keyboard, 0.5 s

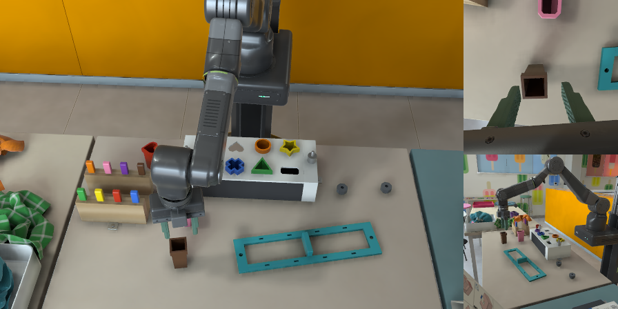R -118 1005 683, 0 100 1, 98 -1 17, 52. Base. Camera 1125, 0 74 67, 100 0 0

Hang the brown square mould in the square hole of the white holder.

> a4 f11 s5 e1
